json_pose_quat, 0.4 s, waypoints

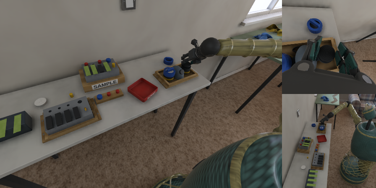R 685 -367 97, 62 -27 -74, -41 -91 -1, 51. Base. Camera 189 288 568, 58 -37 -73, -49 -87 5
{"arm": {"position": [0.685, -0.367, 0.097], "rotation": [0.070, 0.911, -0.196, 0.355], "gripper": 0.051}, "base": [0.000, 0.000, 0.000]}

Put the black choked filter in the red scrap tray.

{"arm": {"position": [0.679, -0.306, 0.147], "rotation": [0.051, 0.924, -0.139, 0.352], "gripper": 0.049}}
